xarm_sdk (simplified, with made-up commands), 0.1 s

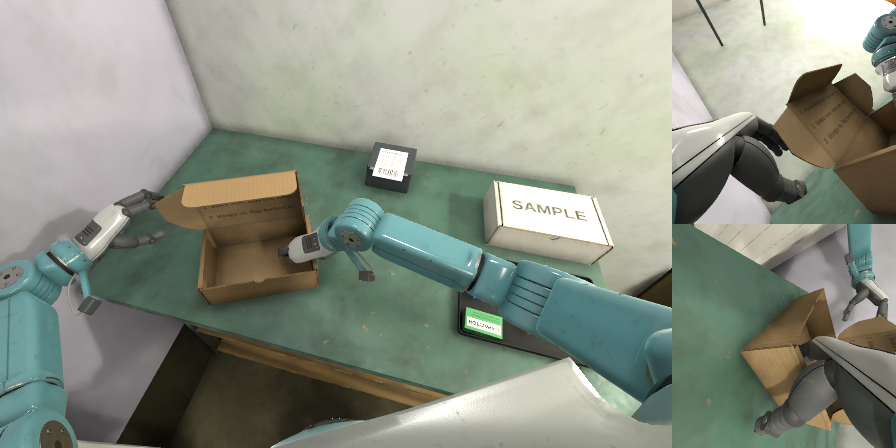R 486 -62 24, 43 -15 -89, 13 99 -10, 79, tips 15 0 125, 21 93 125, 4 94 125. L 575 223 134, 50 -61 -61, -39 47 -79, 50, tips 15 -14 124, 21 -78 125, 4 -79 126. Base. Head -15 52. Camera 110 -20 614, 60 -16 -79, -26 -97 0
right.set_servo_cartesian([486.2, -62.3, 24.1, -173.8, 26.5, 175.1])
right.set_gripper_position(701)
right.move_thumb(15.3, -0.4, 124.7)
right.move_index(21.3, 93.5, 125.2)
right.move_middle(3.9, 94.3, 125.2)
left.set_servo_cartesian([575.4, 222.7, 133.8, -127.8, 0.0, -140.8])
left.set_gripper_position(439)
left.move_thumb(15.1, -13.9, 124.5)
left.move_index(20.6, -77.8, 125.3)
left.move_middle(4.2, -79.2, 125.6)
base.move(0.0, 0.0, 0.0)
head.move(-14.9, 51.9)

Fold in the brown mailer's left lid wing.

right.set_servo_cartesian([484.6, -63.1, 16.1, -172.0, 26.0, 175.7])
right.set_gripper_position(731)
right.move_thumb(15.4, -0.3, 124.7)
right.move_index(25.0, 100.1, 124.4)
right.move_middle(3.9, 93.9, 125.2)
left.set_servo_cartesian([542.6, 204.8, 132.2, -128.0, 0.1, -146.9])
left.set_gripper_position(389)
left.move_thumb(15.1, -16.4, 124.5)
left.move_index(20.9, -74.6, 125.3)
left.move_middle(4.2, -74.8, 125.6)
base.move(0.0, 0.1, 0.0)
